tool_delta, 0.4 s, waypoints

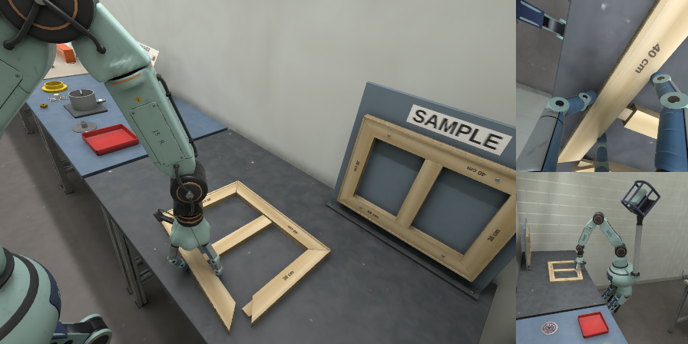R -119 608 452, -3 100 -2, 80 4 59, 102, tips 0 -18 148, 70 39 147, -69 39 147. Base. Camera 629, 5 57 82, 100 -8 0

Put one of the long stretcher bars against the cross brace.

R493501501500500499485t500509496i497494502m504493502 B500500500
